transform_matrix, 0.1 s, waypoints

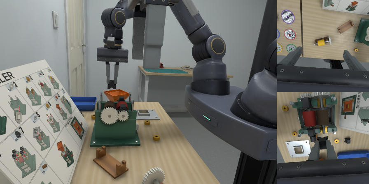R 481 -128 197, 1 0 -100, 100 -1 1, 17. L 438 269 325, 0 0 -100, 0 -100 0, 110. Base. Camera 490 553 345, -16 -95 -27, -99 15 6
right matrix: 0.007 1.000 0.011 0.481 1.000 -0.007 -0.002 -0.128 -0.002 0.011 -1.000 0.197; gripper: 0.017
left matrix: 1.000 0.000 -0.002 0.438 0.000 -1.000 -0.001 0.269 -0.002 0.001 -1.000 0.325; gripper: 0.110
base: 0.000 0.000 0.000

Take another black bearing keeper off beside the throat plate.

right matrix: -0.001 1.000 0.007 0.463 1.000 0.001 -0.003 -0.188 -0.003 0.007 -1.000 0.172; gripper: 0.000
left matrix: 1.000 0.000 -0.001 0.438 0.000 -1.000 0.000 0.269 -0.001 0.000 -1.000 0.325
base: 0.000 0.001 0.000
